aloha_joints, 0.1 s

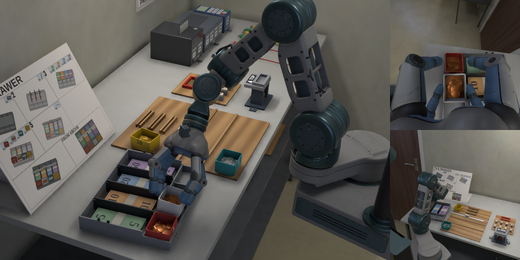R joints -64 59 17 132 -50 26 53, 365 403 93, -15 67 -73, 88 -24 -40, 81, tips 0 -50 157, 50 0 158, 0 50 157, -51 0 157. Torso joints 538. Camera -261 1213 909, 49 -69 -53, -80 -60 4
[-1.110, 1.028, 0.300, 2.312, -0.865, 0.461, 0.927, 0.51, 0.000, -0.050, 0.157, 0.050, 0.000, 0.158, 0.000, 0.050, 0.157, -0.051, 0.000, 0.157, 0.538]

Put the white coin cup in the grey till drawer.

[-1.105, 1.021, 0.319, 2.304, -0.862, 0.466, 0.934, 0.41, 0.000, -0.050, 0.157, 0.050, 0.000, 0.158, 0.000, 0.037, 0.155, -0.038, 0.000, 0.155, 0.538]
